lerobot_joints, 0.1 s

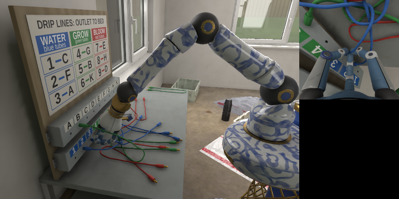R joints 19 48 13 89 -46 20 -64, 688 -137 67, 46 -18 -87, 2 98 -20, 5, tips 0 -11 146, 10 7 146, -6 6 145. Torso joints 513. Base. Camera 608 530 529, -16 -90 -40, -98 18 0
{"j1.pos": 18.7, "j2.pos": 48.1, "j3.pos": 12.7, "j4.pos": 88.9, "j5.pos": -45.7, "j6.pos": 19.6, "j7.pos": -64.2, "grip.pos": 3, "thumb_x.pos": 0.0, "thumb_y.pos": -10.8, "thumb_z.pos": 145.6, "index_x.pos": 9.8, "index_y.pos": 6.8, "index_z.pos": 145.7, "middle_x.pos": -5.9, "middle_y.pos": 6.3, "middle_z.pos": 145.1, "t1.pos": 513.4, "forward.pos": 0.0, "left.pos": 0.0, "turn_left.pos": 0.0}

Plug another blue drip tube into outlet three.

{"j1.pos": 19.3, "j2.pos": 49.5, "j3.pos": 13.8, "j4.pos": 86.3, "j5.pos": -45.3, "j6.pos": 21.0, "j7.pos": -65.5, "grip.pos": 11, "thumb_x.pos": 0.0, "thumb_y.pos": 12.2, "thumb_z.pos": 130.6, "index_x.pos": -17.2, "index_y.pos": -10.2, "index_z.pos": 122.7, "middle_x.pos": 19.1, "middle_y.pos": -10.7, "middle_z.pos": 122.1, "t1.pos": 513.3, "forward.pos": 0.1, "left.pos": 0.0, "turn_left.pos": 0.0}
